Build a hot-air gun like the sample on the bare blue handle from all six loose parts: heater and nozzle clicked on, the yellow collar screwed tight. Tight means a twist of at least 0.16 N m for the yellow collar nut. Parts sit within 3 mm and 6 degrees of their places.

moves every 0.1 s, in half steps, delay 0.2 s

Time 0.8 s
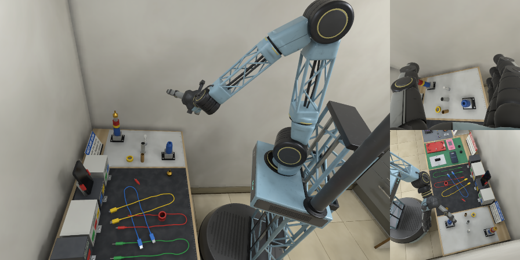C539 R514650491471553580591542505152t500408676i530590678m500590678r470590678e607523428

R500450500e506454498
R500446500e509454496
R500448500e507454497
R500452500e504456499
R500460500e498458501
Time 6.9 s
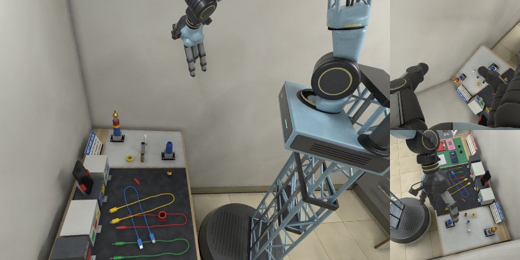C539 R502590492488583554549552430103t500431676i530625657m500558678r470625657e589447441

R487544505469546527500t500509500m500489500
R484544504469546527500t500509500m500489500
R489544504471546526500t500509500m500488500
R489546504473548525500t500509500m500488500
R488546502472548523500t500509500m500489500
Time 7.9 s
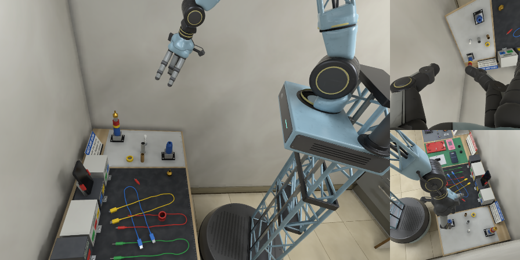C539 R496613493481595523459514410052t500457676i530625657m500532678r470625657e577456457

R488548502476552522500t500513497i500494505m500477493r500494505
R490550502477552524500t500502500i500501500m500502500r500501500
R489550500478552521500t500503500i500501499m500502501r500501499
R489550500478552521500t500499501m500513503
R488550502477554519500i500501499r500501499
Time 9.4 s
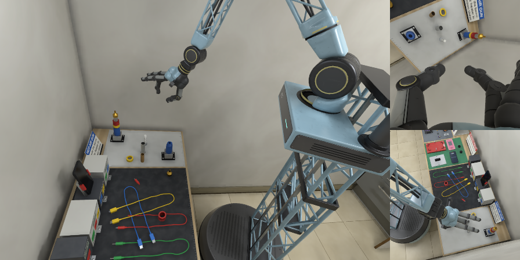C539 R486652494454588513421453539042t500466675i530624657m500531678r470624657e557482480

R487550499477554517500e477554536
R486552497479554517500e474558533
R487552499480556516500e474562533
R487556499482556515500e472566528
R484558497483556517500e468570523
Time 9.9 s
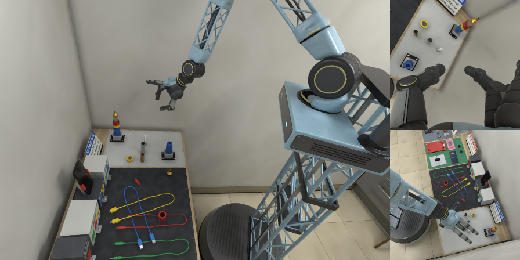C539 R482665494449584520459456580042t500466675i530624657m500531678r470624657e552496489

R484558497485556516500e466574517
R482558498487556518500e465576515
R484558497489558517500e464582512
R482560498492558518500
R480560497494558519500
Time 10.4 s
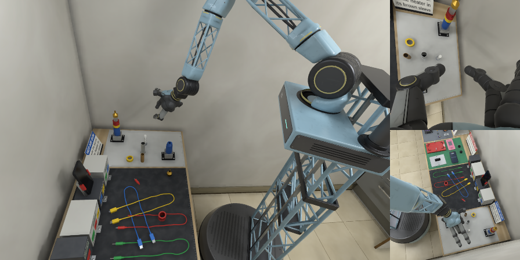C539 R478680494451580535511465593042t500466675i530624657m500531678r470624657e543516494

R479560495497556520500
R480560497500556522500
R480560497500556523500
R480560497503556525500
R477560496505556526500
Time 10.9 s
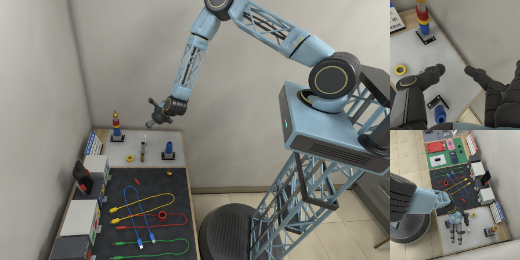C539 R473695494461573556561475575042t500466675i530624657m500531678r470624657e533540493

R477558496508556527500
R475556497510554526500
R474556499510548526500
R474556499509542524500
R477550500508532521500
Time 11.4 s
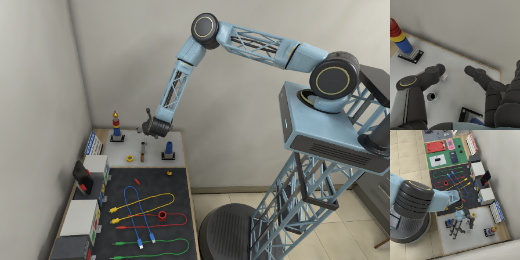C539 R467710494478562575593490535042t500466675i530624657m500531678r470624657e525568484

R477542500506520515500
R483528500504508509500
R491514499
hold
hold
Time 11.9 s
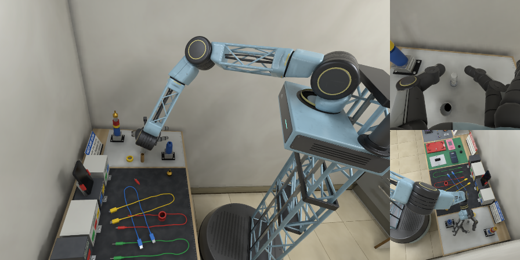C539 R463720494485556581598500519042t500466675i530624657m500531678r470624657e523584477

R500500500500500500500t500499500
R501512497t500503500m500497500
R502524493t500504500m500496500
R503530492m500496500
R502528495t500504500m500496500
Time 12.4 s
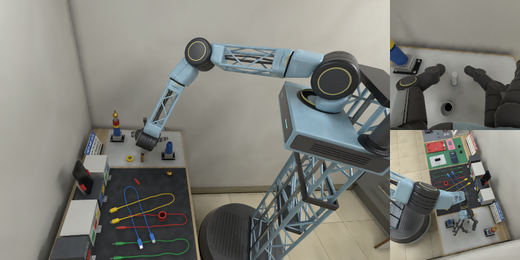C539 R463723493485556581598500519037t500469675i530624657m500529678r470624657e523586476

R501522497t500504500m500496500
R501516497t500504500m500496500
R501510497t500504500m500496500
Rt500504500m500496500
R500500500t500504500m500496500
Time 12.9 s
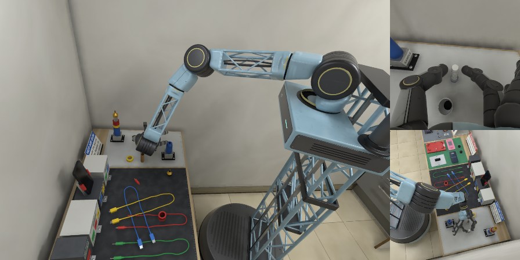C539 R463727492485556581598500519027t500474675i530624657m500524678r470624657e523590474

Rt500504500m500496500
Rt500504500m500496500
Rm500496500
Rt500504500m500496500
Rm500496500
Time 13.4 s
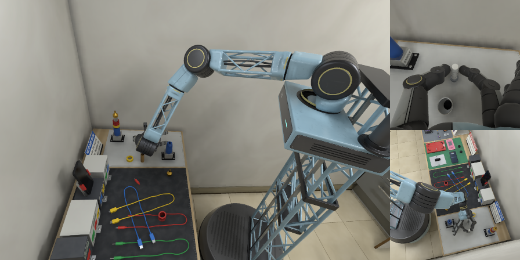C539 R463727492484556581598500519015t500479675i530624657m500518678r470624657e523591474

R500498500m500495498
R500484500t500512495i500496504m500479490r500496504
R502464499t500524488i500493506m500463479r500493506
R511440494500494500500t500531483i500493506m500455471r500493506e502444527
R524426489500488500500i500492506r500492506
R540424483500478500500t500531483i500492506m500455471r500492506
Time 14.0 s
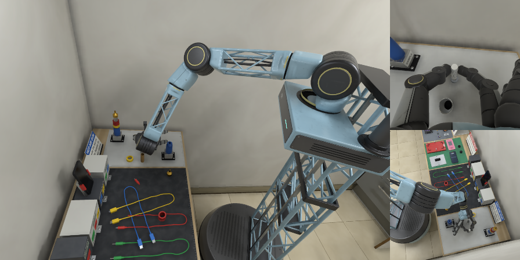C539 R463722492484556581598500519009t500482675i530620661m500514677r470620661e523584477

R553432476502468499500i500492506r500492506
R564444471502464499500t500530484i500492505r500492505
R568452470500464500500i500492505r500492505
R571460467500464500500i500492505r500492505
R573466466500466500500i500492504r500492504
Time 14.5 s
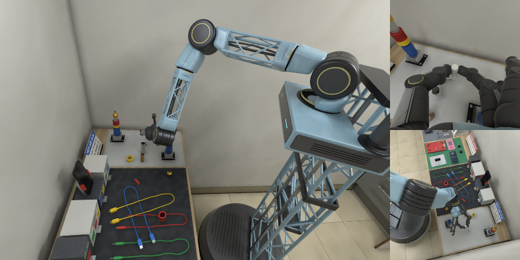C539 R475705486464556575590500543008t500482674i530608670m500514677r470608670e525563484

R573472466502466499500
R572476469502468499500
R566482471500474500500i500496502r500496502
R560490471500482500500
R547500476500490500500
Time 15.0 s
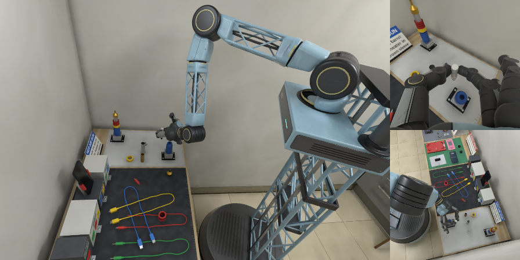C539 R493697477443556561573500568008t500482674i530598675m500514677r470598675e527554487

R532506484
R516506492
hold
hold
hold
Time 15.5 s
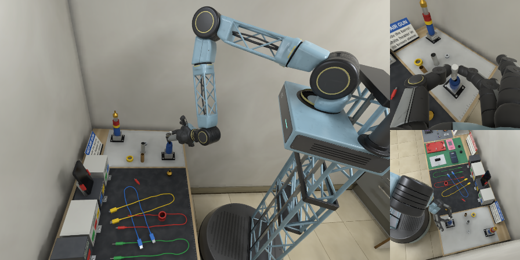C539 R502697473440556557568500573008t500482674i530595676m500514677r470595676e526556486

R500504504502500499500
R501508508
R500510506
R501510502
R500510500
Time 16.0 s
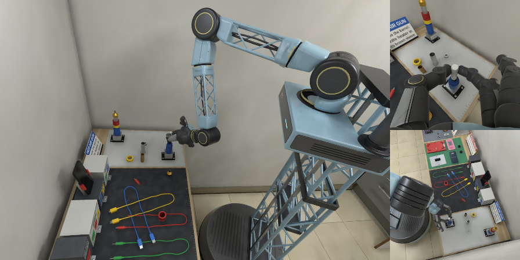C539 R502698474440556557568499573008t500482674i530595676m500514677r470595676e526558486

R500510500
R500510500
R502508499
R500504500
hold
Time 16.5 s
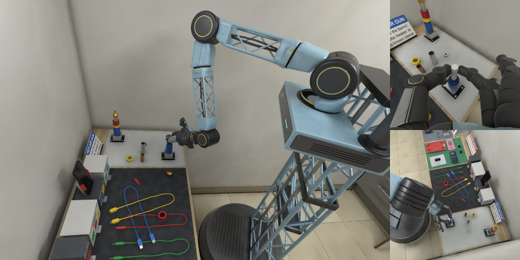C539 R502701474440556557569499573008t500482674i530595676m500514677r470595676e526560486

hold
hold
R500506500
R500510500
R500514500
R500512500
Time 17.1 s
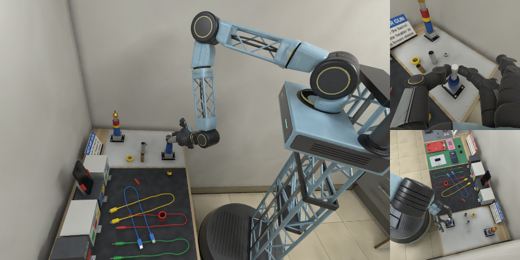C539 R502702474440556557569499573008t500482674i530595676m500514677r470595676e526561486

R502512499
R502516499
R500518500
R501518502
R501518502
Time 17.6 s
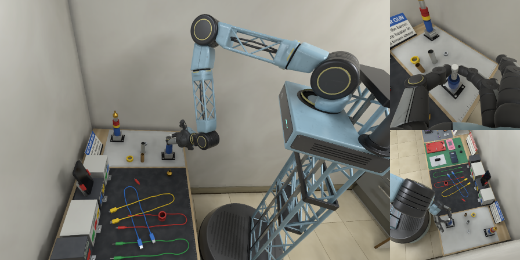C539 R502703474439555557569499573008t500483674i530595676m500514676r470595676e526563486

hold
hold
R501512502
R500506500
R500502500
R501500502
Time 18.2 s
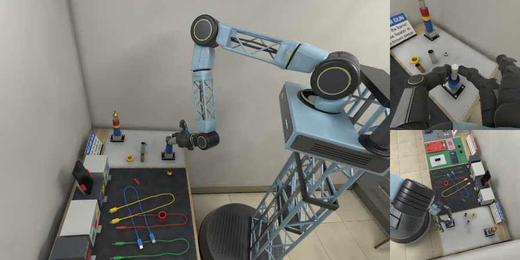C539 R502703474440555557569499573008t500483674i530595676m500514676r470595676e526563486

R501498502
R500496500
hold
hold
R500498500t500516493m500475488
Rt500499500m500499500
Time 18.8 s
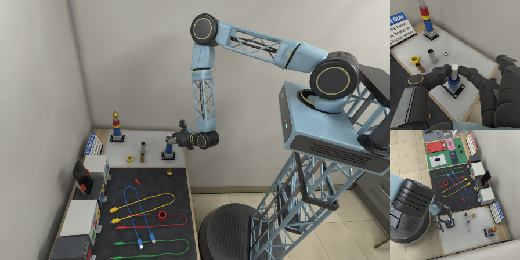C539 R502703474440556557569499573012t500480675i530595676m500516677r470595676e526562486

Rm500500501
R498500501m500500499
Rt500500499m500500499
R498498501m500500499
R498484501t500495500i500502499m500504500r500502499
R497464499499498498500t500489501i500515492m500511501r500515492
R487438494499494498500t500486501i500520488m500515500r500520488
R474422488499490496500t500488501i500520487m500513501r500520487
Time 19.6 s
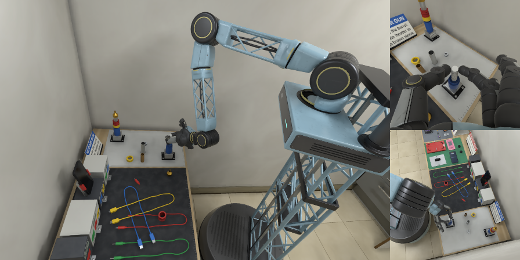C539 R502699474440556557568499573022t500476675i530600674m500521677r470600674e526558486

R452420480499488496500t500493501i500514489r500514489
R434432472497486497500i500510492r500510492
R416462463496484495500i500506495m500501500r500506495
R409492464496484495500r500504497
R414528464496484495500i500502499
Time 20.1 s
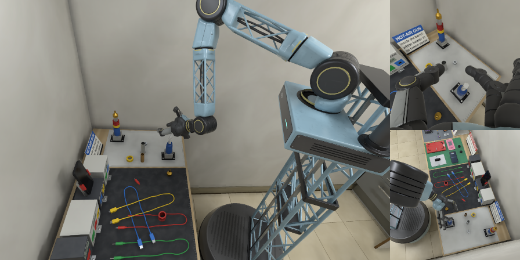C539 R488682468436559549560499580045t500465676i530623658m500533678r470623658e527537483

R426554468496484495500
R441578475496484495500
R454590481496484495500
R470600488496484495500i500502498
R480600493496484495500
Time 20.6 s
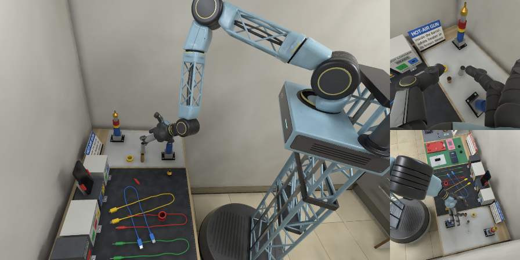C539 R470697460433563538548499588045t500465676i530623659m500534678r470625657e522546478

R490592495497488497500
R495578498497492499500
R499562498497494499500
R502546499
R503524501
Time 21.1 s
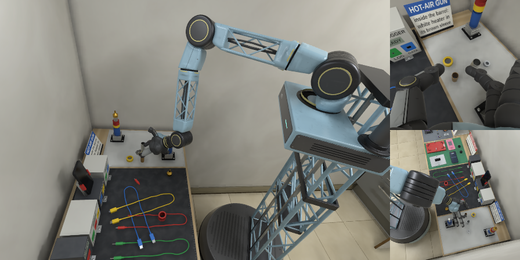C539 R466719459431566530540500592045t500465676i530623659m500534678r470625657e521565478

hold
hold
hold
R501514502t500504500i500502498m500497500
R501528504t500505500m500495500
R503536503t500505500m500495500
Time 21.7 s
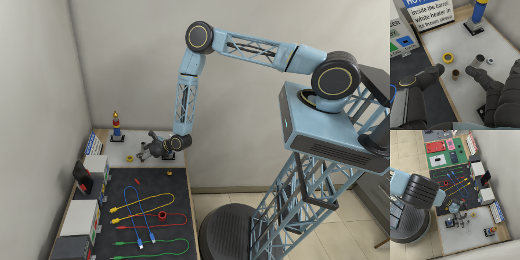C539 R466722459431566530539500592045t500465676i530623659m500534678r470625657e521568478

R501530502t500505500m500495500
R500524500t500505500m500495500
R500516500t500505500m500495500
R502510499t500505500m500495500
R500506500t500505500m500495500
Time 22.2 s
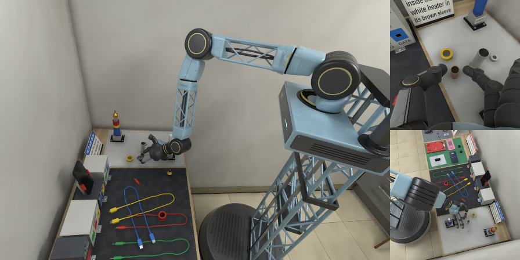C539 R466730459431566530539500592030t500472676i530622659m500526678r470625657e522575477

R500502500t500505500m500495500
Rt500505500m500495500
Rt500505500m500495500
Rt500501500m500499500
Rt500503498i500501499m500493497r500498501
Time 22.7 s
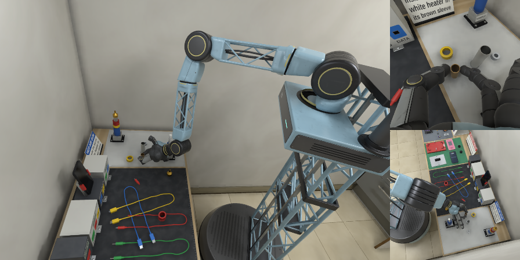C539 R467731459431566530539500592018t500479676i530622659m500520678r470625657e522576477

Rt500507497i500497502m500488495r500495505
R500496500t500509496i500493505m500485494r500493506
R500482500i500492506r500492506
R500462500t500509497i500495503r500492506
R503434501i500498501r500492506
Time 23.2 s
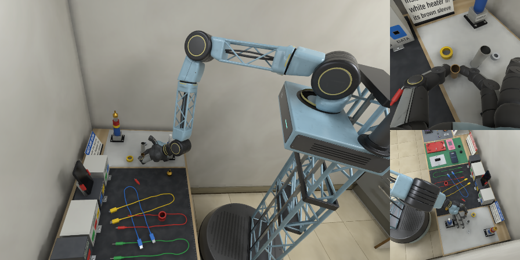C539 R467730459431566529539500592015t500480675i530613667m500518677r470619662e522575477

R505412502r500492505
R508396503i500503498r500492505
R513392506r500492505
R519392510r500492505
R526394512500498500500
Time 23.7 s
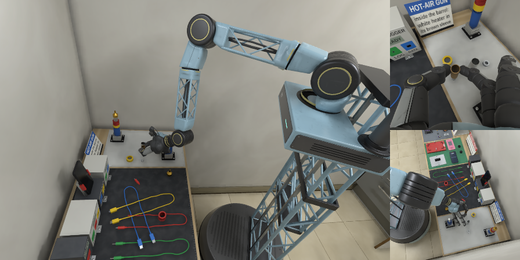C539 R468707460431566530539500592014t500480675i530604673m500518677r470605671e523553481

R536398516
R549404522e534402515
R564418529
R577436535
R588466540
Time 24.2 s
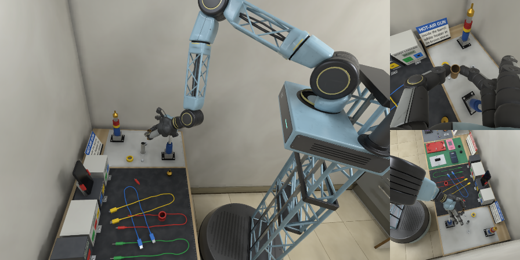C539 R477684464431566529539500592014t500480675i530605672m500518677r470599675e531528485

R590494539500498500500
R577522533
R559538527
R539540517
R524532512
